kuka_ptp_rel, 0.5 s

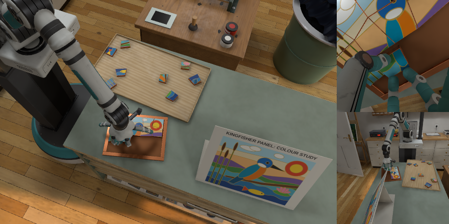R joints 22 40 100 0 41 56, 572 -201 44, 0 0 -100, 22 -98 0, 30, tips 0 -19 148, 112 -36 129, 14 21 149, -14 21 149, -112 -36 129. Torso joints 683. Base. Camera 842 -515 1113, -11 42 -90, 94 34 4

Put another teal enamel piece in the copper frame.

PTP_REL {A1 -0.18, A2 0.53, A3 1.18, A4 0.01, A5 -1.70, A6 0.17}
GRIP(15.1)
